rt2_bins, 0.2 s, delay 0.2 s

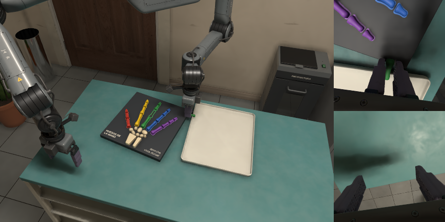R 301 -523 94, 0 0 -100, 70 72 0, 94. L 245 6 37, -1 0 -100, -75 66 0, 19. Base. Camera 948 -439 892, -63 30 -72, 43 90 0

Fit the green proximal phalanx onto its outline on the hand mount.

0 128 128 128 128 128 128 0 133 133 128 128 128 128 204 128 128 128
